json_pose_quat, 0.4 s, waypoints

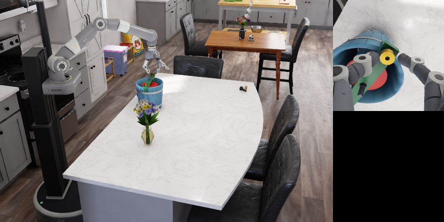R 667 333 249, 1 0 -100, 92 40 0, 32, tips 0 -29 176, 30 119 162, 0 27 178, -30 121 161. Base. Camera 918 -2247 1234, -5 89 -46, 100 5 -1
{"arm": {"position": [0.667, 0.333, 0.249], "rotation": [0.002, 0.548, 0.837, 0.001], "gripper": 0.032, "thumb": [0.000, -0.029, 0.176], "index": [0.030, 0.119, 0.162], "middle": [0.000, 0.027, 0.178], "ring": [-0.030, 0.121, 0.161]}, "base": [0.000, 0.000, 0.000]}

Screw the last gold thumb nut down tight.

{"arm": {"position": [0.667, 0.333, 0.250], "rotation": [-0.002, 0.175, 0.984, 0.000], "thumb": [0.000, -0.029, 0.175], "index": [0.030, 0.125, 0.157], "ring": [-0.030, 0.124, 0.158]}}
